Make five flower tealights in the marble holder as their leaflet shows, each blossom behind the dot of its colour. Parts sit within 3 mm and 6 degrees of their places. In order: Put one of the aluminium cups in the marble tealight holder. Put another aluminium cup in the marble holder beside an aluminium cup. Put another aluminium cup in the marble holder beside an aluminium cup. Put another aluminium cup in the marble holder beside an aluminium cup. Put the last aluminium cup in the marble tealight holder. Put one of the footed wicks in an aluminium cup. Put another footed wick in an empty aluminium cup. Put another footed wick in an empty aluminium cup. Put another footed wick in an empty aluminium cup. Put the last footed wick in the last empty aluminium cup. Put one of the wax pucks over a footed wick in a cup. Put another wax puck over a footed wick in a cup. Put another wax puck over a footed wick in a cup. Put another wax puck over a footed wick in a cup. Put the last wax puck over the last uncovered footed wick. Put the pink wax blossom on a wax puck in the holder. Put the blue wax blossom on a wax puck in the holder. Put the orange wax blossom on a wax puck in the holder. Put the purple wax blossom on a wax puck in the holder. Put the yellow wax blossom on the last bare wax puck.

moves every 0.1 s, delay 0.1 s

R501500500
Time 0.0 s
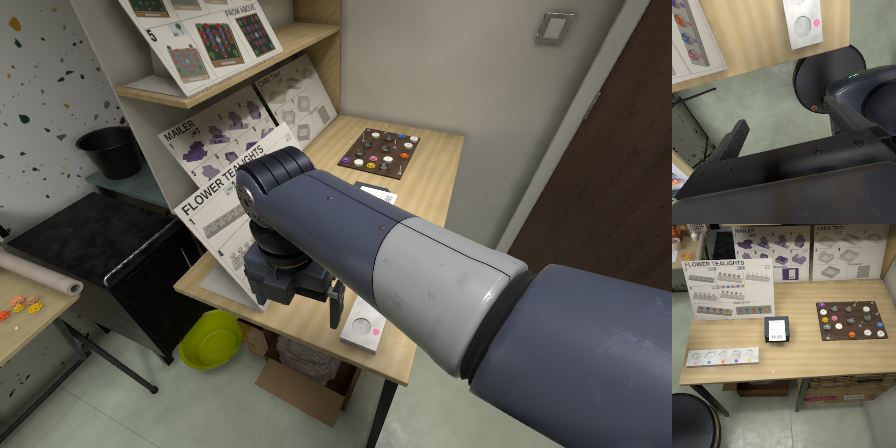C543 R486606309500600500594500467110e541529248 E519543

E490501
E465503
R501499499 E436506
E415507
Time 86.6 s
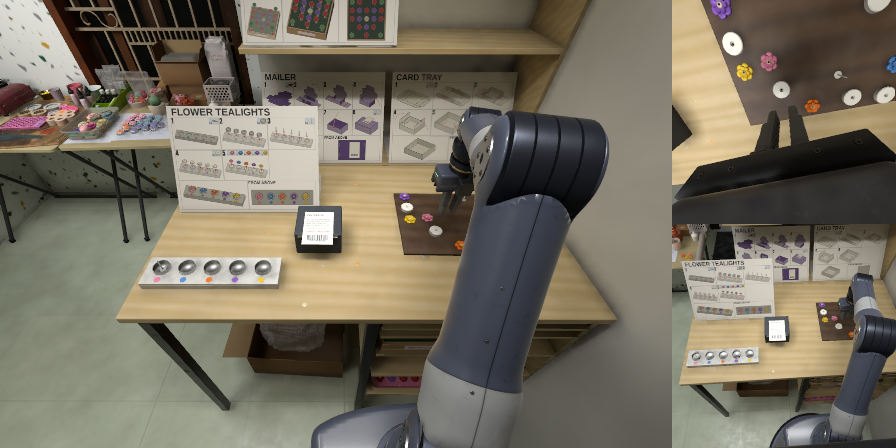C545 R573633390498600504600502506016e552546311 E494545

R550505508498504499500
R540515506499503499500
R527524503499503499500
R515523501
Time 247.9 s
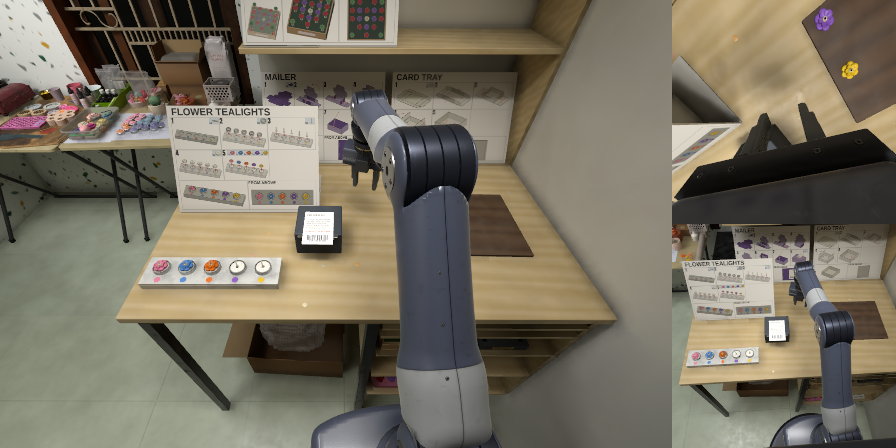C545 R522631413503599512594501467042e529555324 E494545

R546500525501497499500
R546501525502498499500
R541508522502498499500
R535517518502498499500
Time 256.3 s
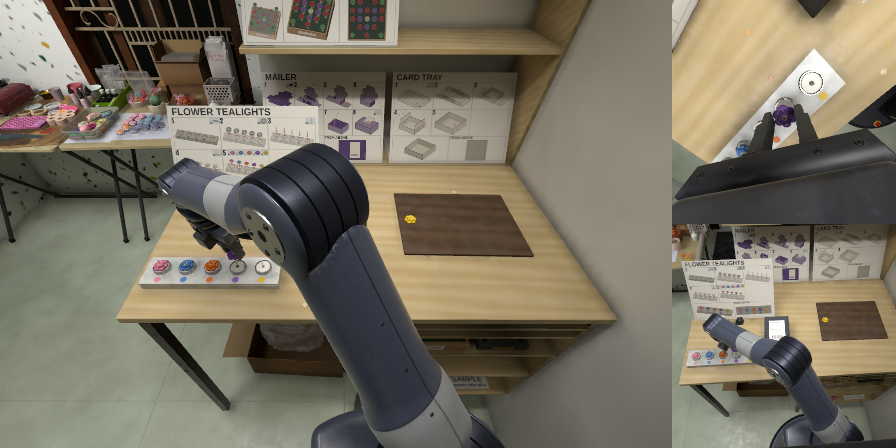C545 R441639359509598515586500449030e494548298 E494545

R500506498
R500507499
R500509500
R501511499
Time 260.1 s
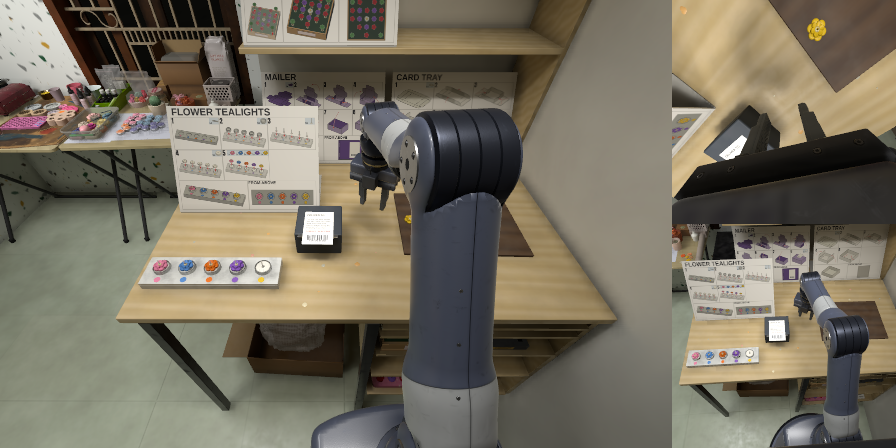C545 R526631394502600504590500456042e532545312 E494545

R548502519499499501500
R542509516
R535519513499499500500
R525530509498499500500
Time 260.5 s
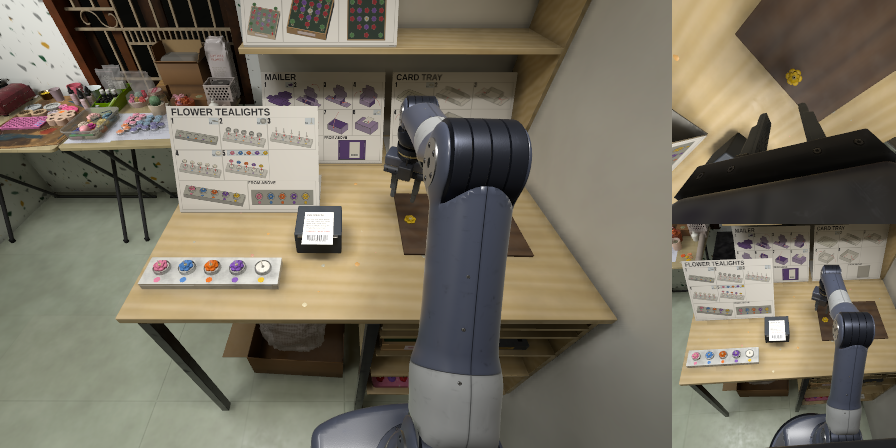C545 R546633402501600502590500457042e540551320 E494545

R515536505
R506530501500500500500
R502519499
R501509499500500500500
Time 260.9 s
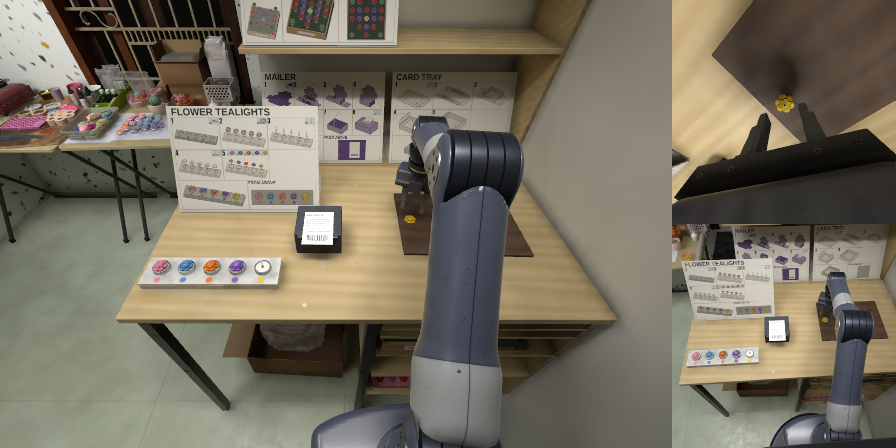C545 R553647405500600500591500458042e544558326 E494545

hold
hold
hold
hold
hold
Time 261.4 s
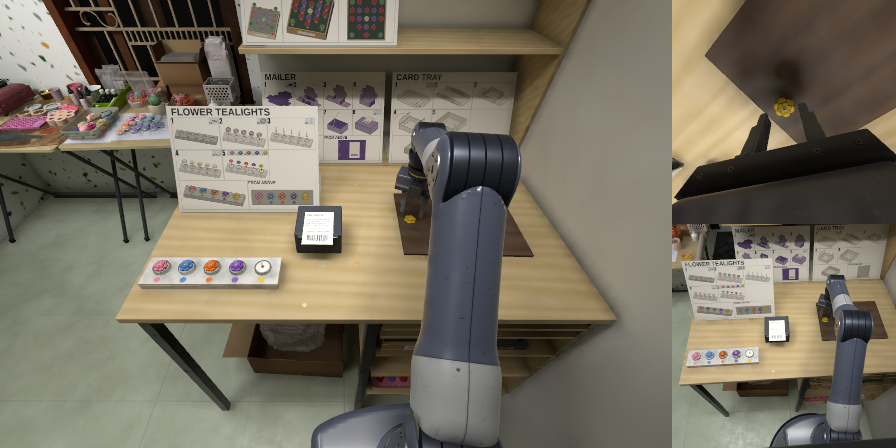C545 R553649405500600500591500458042e544559327 E494545

R499499499
hold
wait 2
R500503498
R500507498
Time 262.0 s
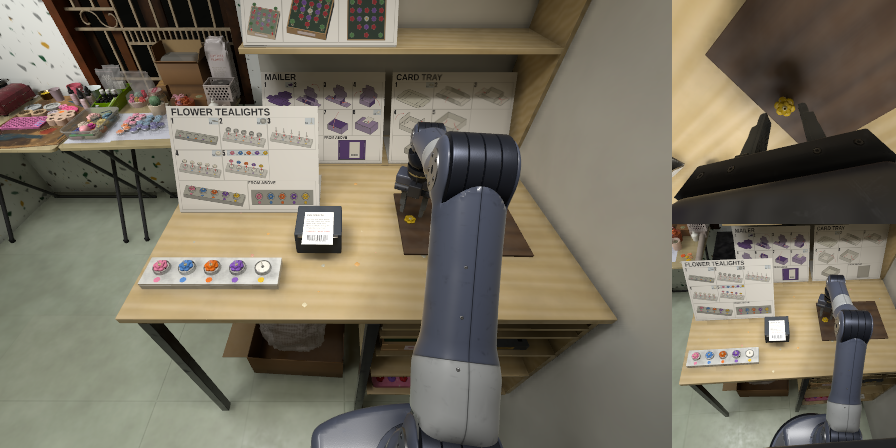C545 R553649405500600500591500458042e544559327 E494545

R500511498
R500512498
R500510498
R500507499
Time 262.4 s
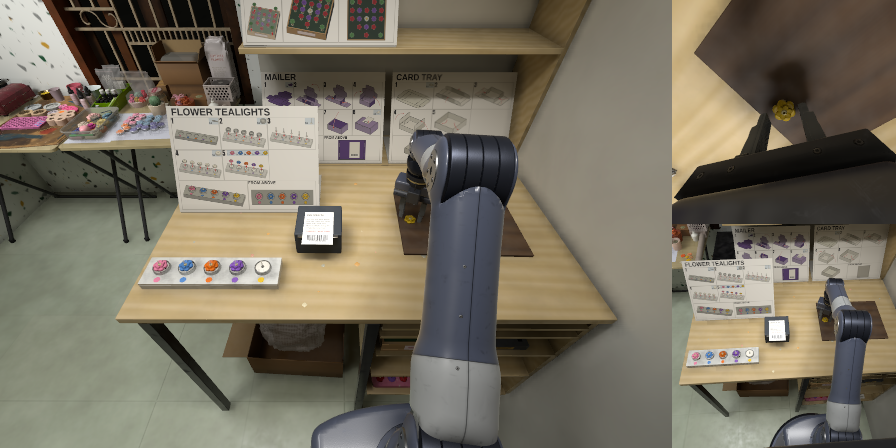C545 R553654405500600500591500458042e544560328 E494545

hold
R500501499
R500500499500500500497
hold
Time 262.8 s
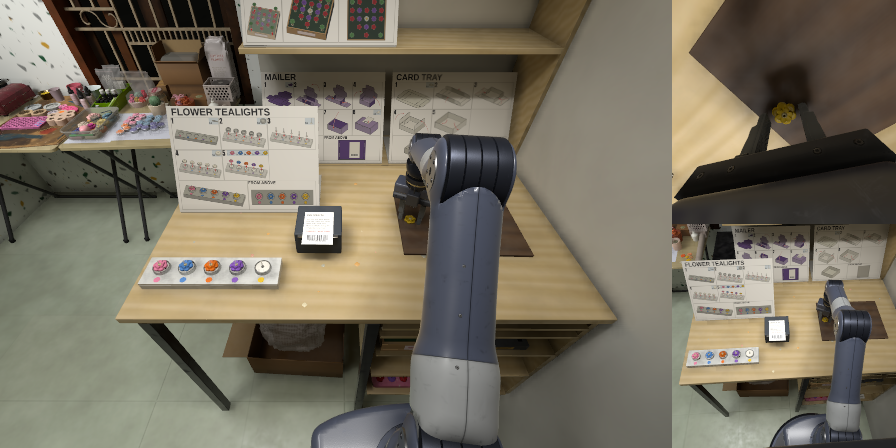C545 R553656405500600500591500458041e544561329 E494545

R500499500500500500497
hold
R500499499501500500497
hold
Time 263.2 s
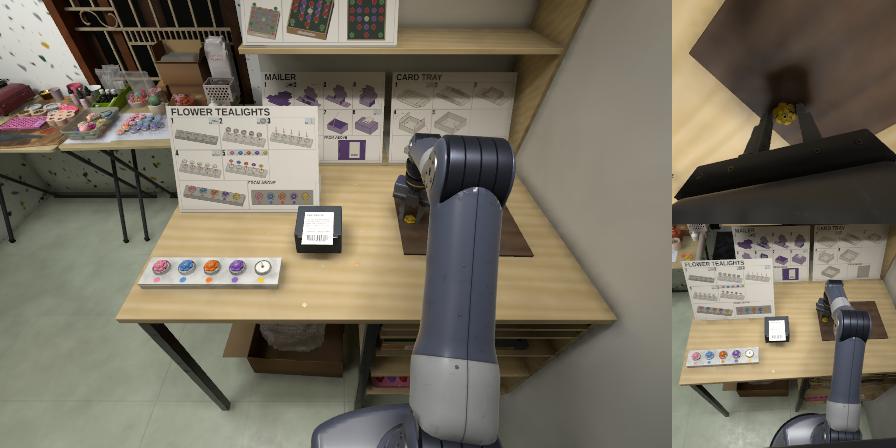C545 R553656405500600500591500458033e544561329 E494545

R500499499500500500497
hold
hold
hold
R500492499
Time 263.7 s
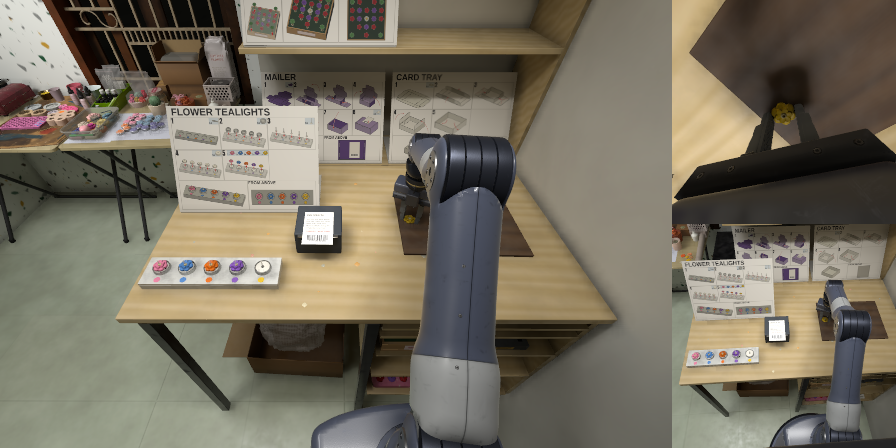C545 R553656405500600500591500458032e544561329 E494545

R500483499
R497470497
R493460496
R483460491500501500500
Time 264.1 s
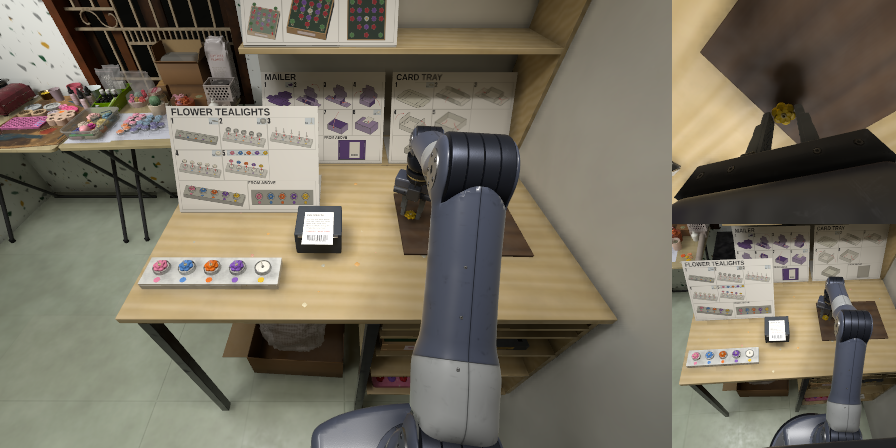C545 R552649404500600500591500458032e544558326 E494545

R473467487
R464480482500501500500
R457490479
R454495477500501501500
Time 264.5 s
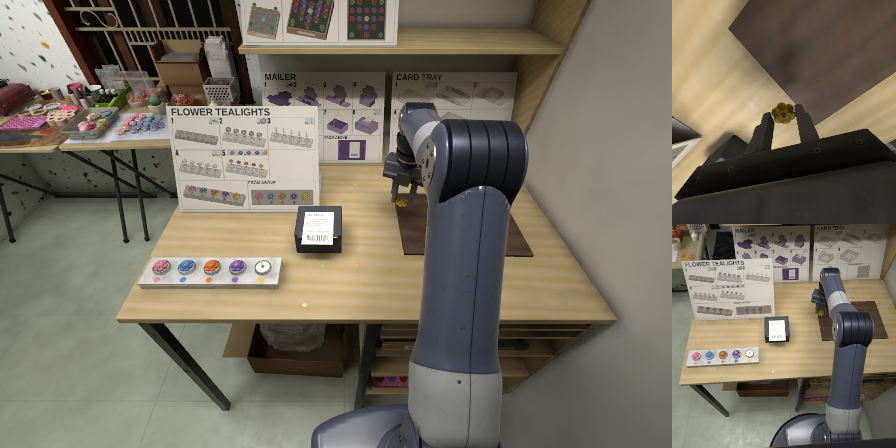C545 R541635399501600500590500457032e538550319 E494545

R453495477500502501500
R453495477
R452496477500501500500
R452496477
